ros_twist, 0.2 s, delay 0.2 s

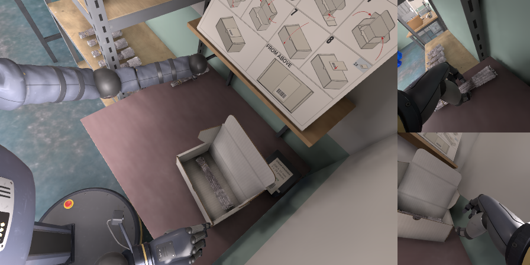R 482 -97 917, 69 16 -71, 72 -5 69, 25, tips 15 19 125, 15 75 125, 6 43 75, -10 40 66, -21 39 59. L 617 533 795, 21 9 -97, 29 -96 -2, 15, tips 15 -25 124, 15 -66 125, 7 -43 64, -9 -41 58, -21 -40 52. Base. Camera 399 -117 1528, 22 42 -88, 96 -23 13

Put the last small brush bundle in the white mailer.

right_twist: {linear: {x: 0.000, y: 0.000, z: 0.000}, angular: {x: 0.00, y: 0.00, z: 0.00}}
right_gripper: {position: 0.025}
right_thumb: {thumb_x: 0.000, thumb_y: 0.000, thumb_z: 0.000}
right_index: {index_x: 0.000, index_y: 0.000, index_z: 0.000}
right_middle: {middle_x: 0.000, middle_y: 0.000, middle_z: 0.000}
right_ring: {ring_x: 0.000, ring_y: 0.000, ring_z: 0.000}
right_little: {little_x: 0.000, little_y: 0.000, little_z: 0.000}
left_twist: {linear: {x: -0.010, y: -0.006, z: 0.064}, angular: {x: 0.00, y: 0.00, z: 0.00}}
left_gripper: {position: 0.001}
left_thumb: {thumb_x: -0.007, thumb_y: 0.043, thumb_z: 0.015}
left_index: {index_x: -0.008, index_y: -0.041, index_z: 0.016}
left_middle: {middle_x: 0.000, middle_y: -0.005, middle_z: -0.003}
left_ring: {ring_x: -0.005, ring_y: -0.006, ring_z: -0.005}
left_little: {little_x: -0.001, little_y: -0.005, little_z: -0.003}
cmd_vel: {linear: {x: 0.000, y: 0.000}, angular: {z: 0.00}}
